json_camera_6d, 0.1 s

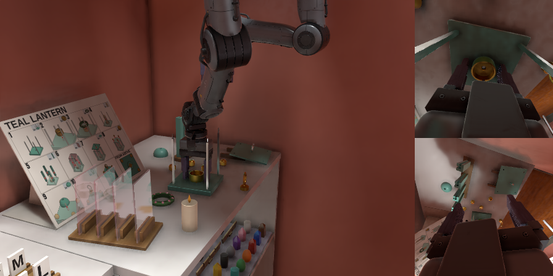R 36 -219 1489, 0 95 30, 100 -1 3, 94. L -35 121 1270, 0 95 30, 95 10 -30, 62. Base. Camera 522, 0 -96 -30
{"right": {"position": [0.036, -0.219, 1.489], "rotation": [-0.035, -0.297, 0.954, 0.999, -0.006, 0.035], "gripper": 0.094}, "left": {"position": [-0.035, 0.121, 1.270], "rotation": [0.319, -0.283, 0.904, 0.948, 0.098, -0.304], "gripper": 0.062}, "base": [0.000, 0.000, 0.000]}

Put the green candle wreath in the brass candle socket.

{"right": {"position": [0.036, -0.219, 1.489], "rotation": [-0.035, -0.297, 0.954, 0.999, -0.007, 0.035], "gripper": 0.094}, "left": {"position": [-0.035, 0.113, 1.268], "rotation": [0.319, -0.282, 0.905, 0.948, 0.097, -0.304], "gripper": 0.062}, "base": [0.000, 0.000, 0.000]}
